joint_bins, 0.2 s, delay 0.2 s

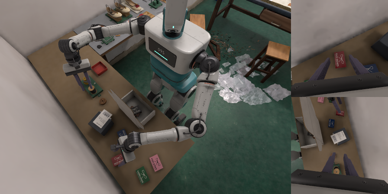R joints 84 40 -57 85 -96 101 -27, 560 -208 273, 19 23 -96, 93 -36 9, 34. L joints 64 31 -64 72 -123 64 18, 683 184 75, 48 -17 -86, -33 -94 0, 79. Torso joints 373. Base. Camera 587 391 990, -28 -37 -88, -73 68 -5

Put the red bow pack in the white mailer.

128 128 128 128 128 128 128 68 125 123 127 116 127 120 123 157 128 128 128 128
